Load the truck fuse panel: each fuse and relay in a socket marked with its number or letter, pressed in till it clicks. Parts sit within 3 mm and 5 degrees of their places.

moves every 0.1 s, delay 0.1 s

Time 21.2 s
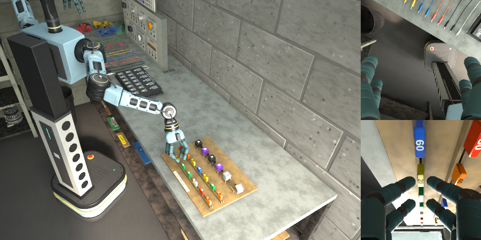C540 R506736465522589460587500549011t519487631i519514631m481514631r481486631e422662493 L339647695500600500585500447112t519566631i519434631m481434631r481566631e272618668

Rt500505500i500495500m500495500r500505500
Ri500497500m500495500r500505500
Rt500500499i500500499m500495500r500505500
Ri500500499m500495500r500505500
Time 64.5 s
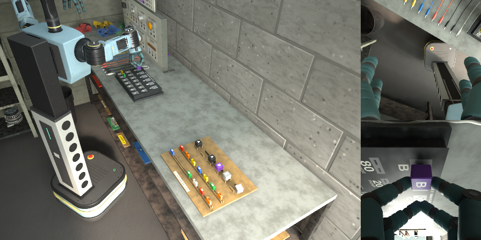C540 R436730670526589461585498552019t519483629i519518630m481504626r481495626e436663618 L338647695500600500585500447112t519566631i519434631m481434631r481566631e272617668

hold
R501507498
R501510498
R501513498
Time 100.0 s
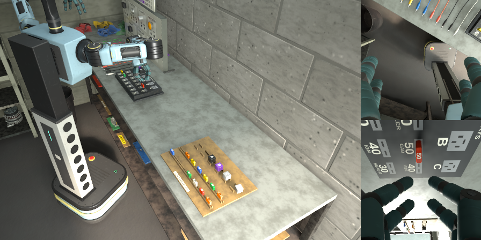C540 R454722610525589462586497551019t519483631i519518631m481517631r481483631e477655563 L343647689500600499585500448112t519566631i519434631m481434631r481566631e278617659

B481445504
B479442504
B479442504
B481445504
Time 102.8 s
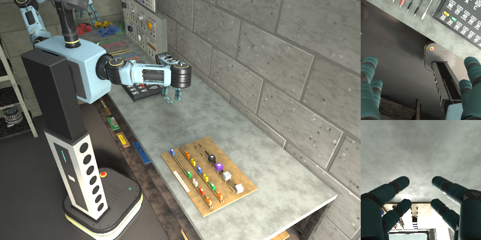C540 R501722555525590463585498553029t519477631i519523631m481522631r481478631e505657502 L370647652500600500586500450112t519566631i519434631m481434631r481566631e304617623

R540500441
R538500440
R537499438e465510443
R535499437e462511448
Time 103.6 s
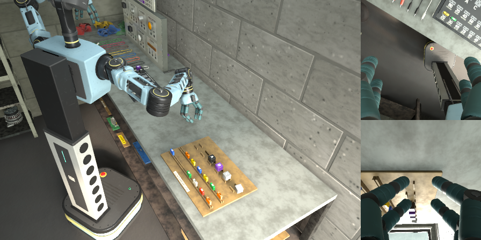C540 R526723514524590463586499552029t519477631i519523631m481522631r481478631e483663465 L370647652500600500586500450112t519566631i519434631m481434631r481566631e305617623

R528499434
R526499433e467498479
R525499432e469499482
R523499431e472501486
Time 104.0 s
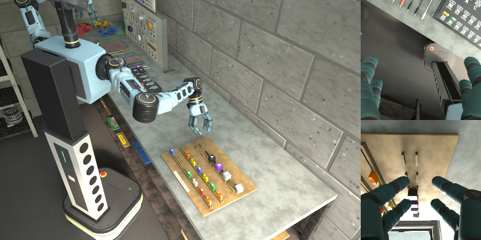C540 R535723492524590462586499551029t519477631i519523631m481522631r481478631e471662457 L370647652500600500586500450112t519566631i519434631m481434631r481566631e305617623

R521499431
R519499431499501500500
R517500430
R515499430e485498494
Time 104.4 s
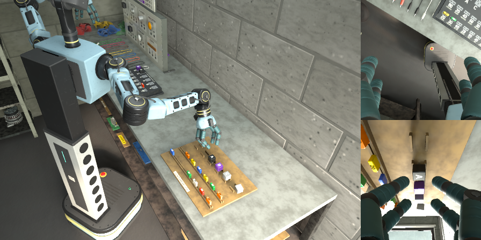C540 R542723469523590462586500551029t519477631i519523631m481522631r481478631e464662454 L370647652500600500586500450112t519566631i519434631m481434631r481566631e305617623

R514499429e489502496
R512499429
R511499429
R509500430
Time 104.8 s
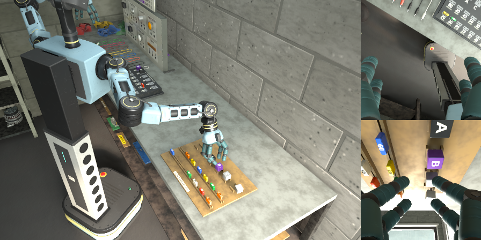C540 R547723446522590462586500551029t519477631i519523631m481522631r481478631e460662453 L370647652500600500586500450112t519566631i519434631m481434631r481566631e305617623

R508500431
R506503436
R505507444
R503513456499501499500
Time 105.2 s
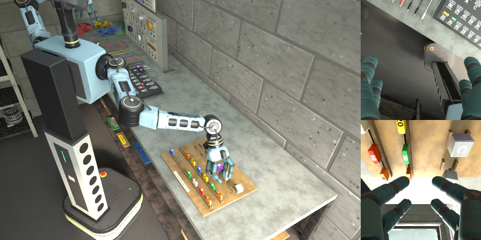C540 R550725424522590462586500551029t519477631i519523631m481522631r481478631e462663453 L370647652500600500586500450112t519566631i519434631m481434631r481566631e305617623

R502516467
R501516480
R500513489
R500508496
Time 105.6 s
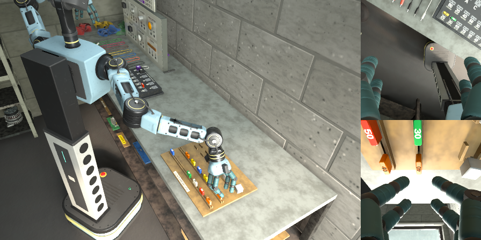C540 R550730415522589461587500550029t519477631i519523631m481522631r481478631e465665455 L371647652500600500586500450112t519566631i519434631m481434631r481566631e305617623

hold
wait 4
R499499501
hold
R498499501
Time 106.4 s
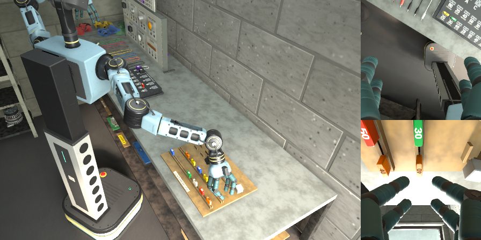C540 R550731415523589461587500550029t519477631i519523631m481522631r481478631e465666455 L371647652500600500586500450112t519566631i519434631m481434631r481566631e305617623

hold
hold
hold
R498506501t500506500i500495500m500494500r500506500
R497512501
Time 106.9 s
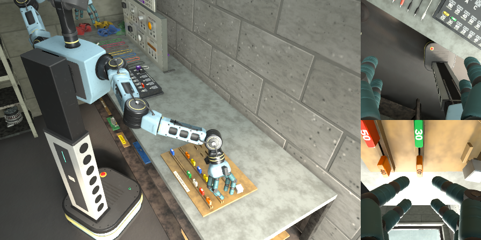C540 R550731415523589461587500550029t519477631i519523631m481522631r481478632e465666455 L371647652500600500586500450112t519566631i519434631m481434631r481566631e305617623

R497515501t500506500i500495500m500494500r500506500
R498513501t500506500i500495500m500494500r500506500
Rt500506500i500495500m500494500r500506500
R499503500t500506500i500495500m500494500r500506500
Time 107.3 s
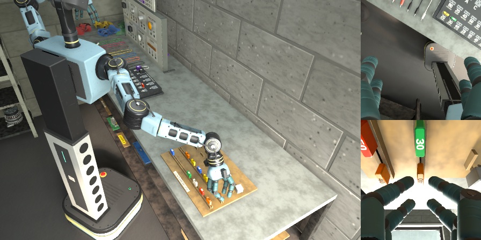C540 R550736415523589461587500550015t519486631i519516631m481515631r481485632e465668455 L371647652500600500586500450112t519566631i519434631m481434631r481566631e305617623

Rt500506500i500495500m500494500r500506500
Rt500506500i500495500m500494500r500506500
Rt500501500i500499500m500494500r500506500
Rt500507497i500490496m500491496r500509496
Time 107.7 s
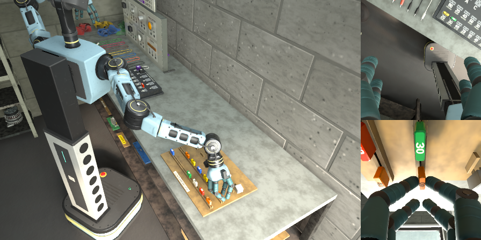C540 R550736415523589461587500550006t519491632i519513632m481508631r481492632e465668455 L370647652500600500586500450112t519566631i519434631m481434631r481566631e305617623

Rt500519489i500471483m500475483r500526483
R499499500t500529480i500458468m500462467r500538467
R499494500t500531477i500456463m500460463r500540462e499500499
R499488500t500530479e496500499
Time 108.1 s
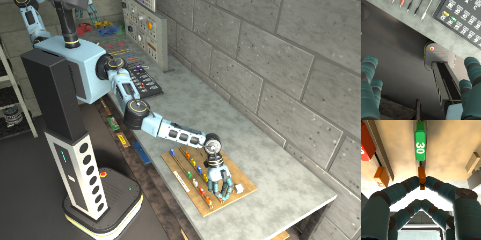C540 R550737415523589461587500550002t519493630i519511631m481505630r481496630e465668455 L371647652500600500586500450112t519566631i519434631m481434631r481566631e305617623

R499480501i500456463r500539463e495497498
R499475501e496492497
R499475500
R499477499
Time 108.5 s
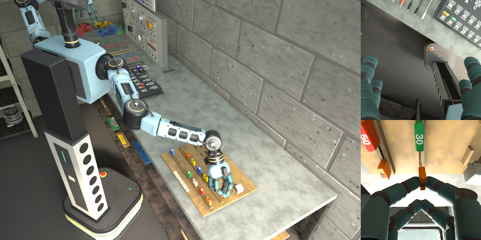C540 R550730416523589461587500550001t519494630i519511631m481505630r481496630e464666454 L371647652500600500586500450112t519566631i519434631m481434631r481566631e305617623

R499484500
hold
hold
hold
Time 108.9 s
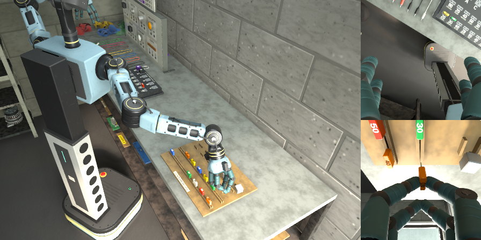C540 R550725416523589461587500550001t519494630i519511631m481505630r481496630e463664454 L370647652500600500586500450112t519566631i519434631m481434631r481566631e305617623

hold
R500494506499499500500
R502488514500497500500
R504486527500492500500
R507487540500487500500
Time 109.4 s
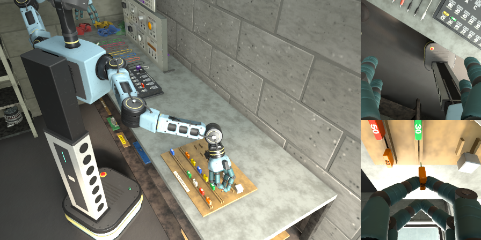C540 R550723418523589461586500552001t519494630i519511631m481505630r481496630e463663453 L371647652500600500586500450112t519566631i519434631m481434631r481566631e305617623

R509491552500482499500
R509494560501479499500
R509496565501477499500
R508498568501476500500e499501500
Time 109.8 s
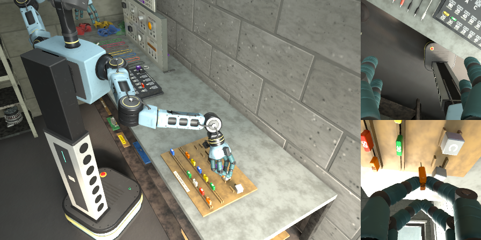C540 R553721435531589467573500568001t519494630i519511631m481505630r481496630e460661452 L370647652500600500586500450112t519566631i519434631m481434631r481566631e305617623

R506499568501475500500e499504500
R504500568501475500500t500528480i500456461
R502500567501475500500
R501499566502475500500
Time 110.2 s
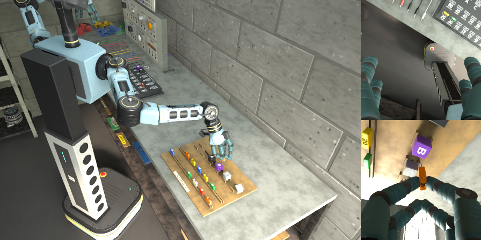C540 R556720458539589477552499586001t519494630i519511631m481505630r481496630e460662452 L370647652500600500586500450112t519566631i519434631m481434631r481566631e305617623

R498499565502475500500
R496499564502475500500e508501503
R494500563501475500500e508502503
R493500562501475500500e508503503
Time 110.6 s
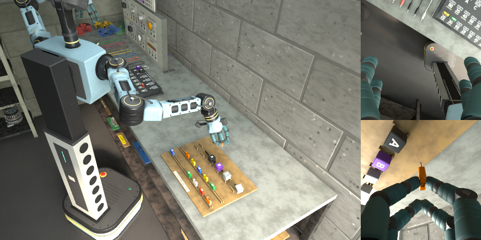C540 R555720480544589490525498597001t519494630i519511631m481505630r481496630e463661453 L370647652500600500586500450112t519566631i519434631m481434631r481566631e305617623

R491500561501475500500e510501504
R489499560501476500500e512500505
R486499560502476500500e513500506
R484499559502475500500e513499506
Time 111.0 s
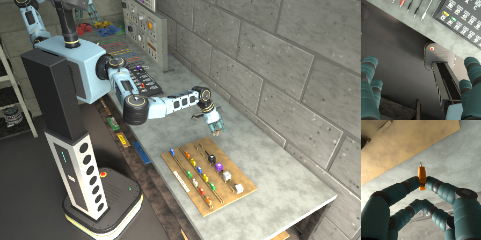C540 R552720501545589503497498600001t519494630i519511631m481505630r481496630e467662455 L371647652500600500586500450112t519566631i519434631m481434631r481566631e305617623

R482499557501475500500e514500507
R481499556501475500500e514501507
R479499555501476501500e516500508
R477499554501476501500e517501510
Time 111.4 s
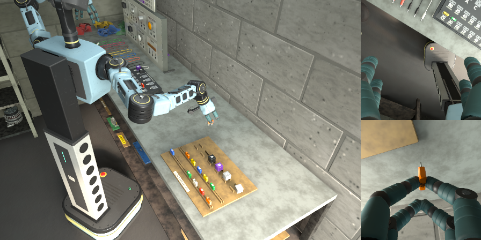C540 R546720521542589516469497595001t519494630i519511631m481505630r481496630e472661457 L370647652500600500586500450112t519566631i519434631m481434631r481566631e305617623

R475499554501475501500
R473499553501475500500
R471499552501475500500
R469500550501476501500
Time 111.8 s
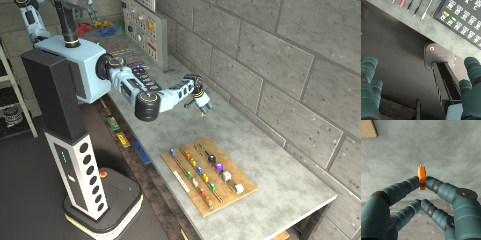C540 R538720540535589528444497582001t519494630i519511631m481505630r481496630e478661461 L371647652500600500586500450112t519566631i519434631m481434631r481566631e305617623

R467499549501476501500e520500515
R465499549501476501500e521502517
R463499548501475501500
R461499547501475501500
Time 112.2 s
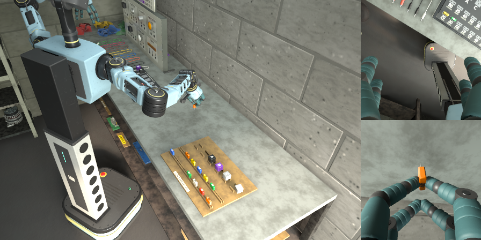C540 R527720557525589537423496564001t519494630i519511631m481505630r481496630e485661467 L370647652500600500586500450112t519566631i519434631m481434631r481566631e305617623

R460499546501475501500
R458499545501476501500
R456499544501476501500t499528481
R454500543501475501500
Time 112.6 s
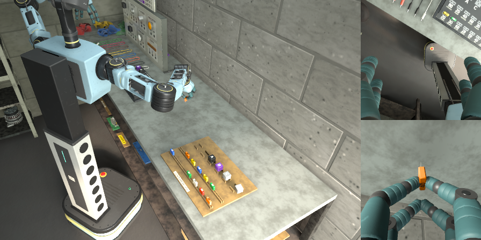C540 R513720573513589543408495539001t519494630i519511631m481505630r481496630e493659476 L370647652500600500586500450112t519566631i519434631m481434631r481566631e305617623

R452500541501475501500
R450499540501475501500
R448499539501476501500
R447499539500476501500
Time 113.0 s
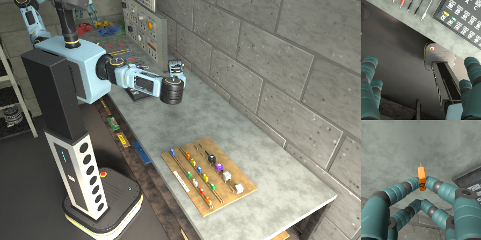C540 R497720587499589545401494511001t518493630i519511631m481505630r481496630e500659488 L370647652500600500586500450112t519566631i519434631m481434631r481566631e305617623

R445499538500476501500e519495550 Le501500501
R443499537500475501500e516494554
R443499535501476500500e512493555
R443500533501477501500
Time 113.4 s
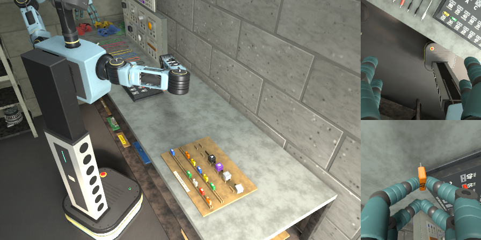C540 R478721600486589543402493483001t518493630i519511631m481505630r481496630e506657506 L370647653500600500586500450112t519566631i519434631m481434631r481566631e305617623

R446501529501479501500
R451502525500481501500
R459503520500484501500
R468504515500487500500
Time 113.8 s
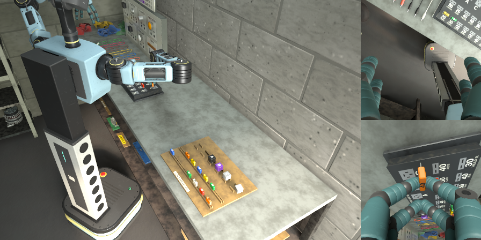C540 R460721609476589538409492460001t518493630i519511631m481505630r481496630e507656523 L370647653500600500586500450112t519566631i519434631m481434631r481566631e304617623

R477505510
R485505506501495500500
R492504502
R497502500t501528482i500456460
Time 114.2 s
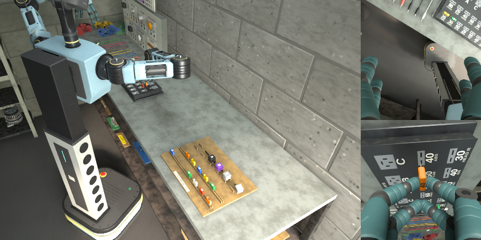C540 R452723613472589536413492451001t518493630i519511631m481505630r481496630e506657529 L370647653500600500586500450112t519566631i519434631m481434631r481566631e304617623

hold
hold
hold
hold
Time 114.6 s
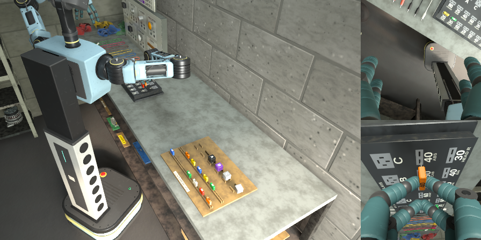C540 R452723613472589536413492451001t519493630i519511631m481505630r481496630e506658529 L370647653500600500586500450112t519566631i519434631m481434631r481566631e304617623

hold
R500500498
hold
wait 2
R499505500
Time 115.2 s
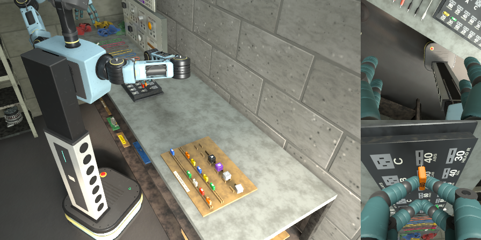C540 R452723613472589536413492451001t519493630i519511631m481505630r481496630e506658529 L370647653500600500586500450112t519566631i519434631m481434631r481566631e304617623

R499510500
R499514500501500499500
R499514500
R499512500e499502505
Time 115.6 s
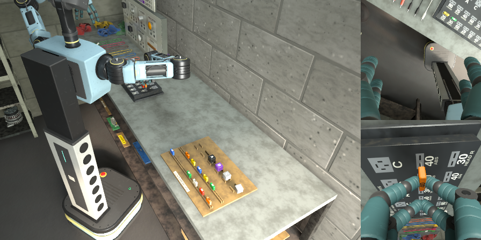C540 R452727613472589536413493451001t519493630i519511631m481505630r481496630e506659530 L370647653500600500586500450112t519566631i519434631m481434631r481566631e304617623

R499510499e499499505
R500508499e499500504
R500507499
R500508499
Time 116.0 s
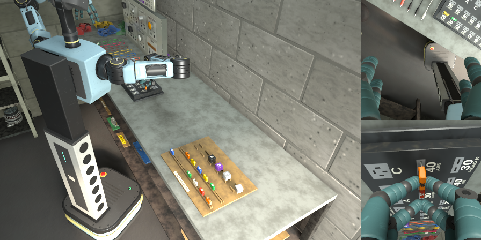C540 R452730613473589537413493451001t519493630i519511630m481505630r481496630e506659531 L370647653500600500586500450112t519566631i519434631m481434631r481566631e304617623

R499510499
hold
hold
R500504499
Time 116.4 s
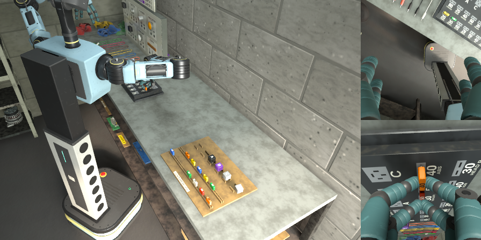C540 R452732613473589537413494451001t519493630i519510630m481505630r481496630e505660531 L370647652500600500586500450112t519566631i519434631m481434631r481566631e305617623

hold
R500504499500500500500
hold
R500506499
R500508499
R500512499
